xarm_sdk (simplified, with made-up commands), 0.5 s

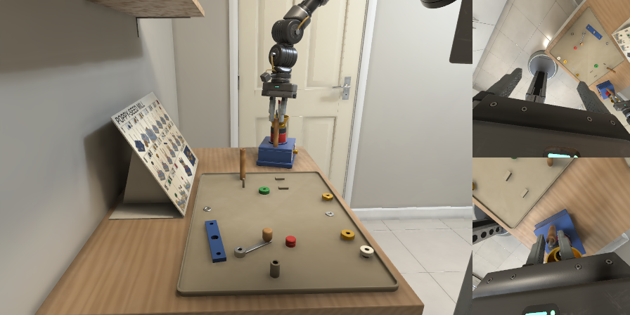R 214 -657 1036, 15 8 -99, 48 -88 0, 26. L 454 -50 1431, 0 0 -100, 0 -100 0, 110. Base. Camera 876 193 1275, -48 -81 -34, -86 51 -1
right.set_servo_cartesian([213.7, -656.7, 1036.0, -180.0, -9.6, 28.9])
right.set_gripper_position(200)
left.set_servo_cartesian([454.5, -49.6, 1431.4, -179.9, 0.0, 0.1])
left.set_gripper_position(850)
base.move(0.0, 0.0, 0.0)

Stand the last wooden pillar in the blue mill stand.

right.set_servo_cartesian([217.1, -655.9, 1075.8, -180.0, -9.6, 29.2])
left.set_servo_cartesian([454.5, -49.2, 1431.4, -179.9, 0.0, 0.0])
base.move(-0.2, 0.0, 0.0)
